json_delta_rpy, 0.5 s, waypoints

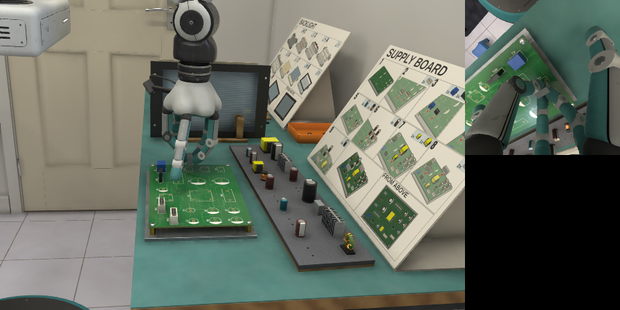R 437 -105 51, -1 1 -100, 100 0 -1, 7, tips 0 -11 146, 89 -29 145, 7 10 146, -7 10 146, -100 -33 140. Base. Camera 366 -926 376, 17 92 -36, 99 -16 7

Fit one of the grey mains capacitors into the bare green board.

{"arm": {"position": {"x": -0.4, "y": -0.9, "z": -11.9}, "grip": 0.00, "thumb": {"thumb_x": 0.0, "thumb_y": 19.9, "thumb_z": -14.2}, "index": {"index_x": -0.4, "index_y": 0.0, "index_z": 0.2}, "middle": {"middle_x": -8.1, "middle_y": -15.9, "middle_z": -11.0}, "ring": {"ring_x": 8.1, "ring_y": -16.8, "ring_z": -11.9}, "little": {"little_x": 0.2, "little_y": 0.2, "little_z": 0.4}}}
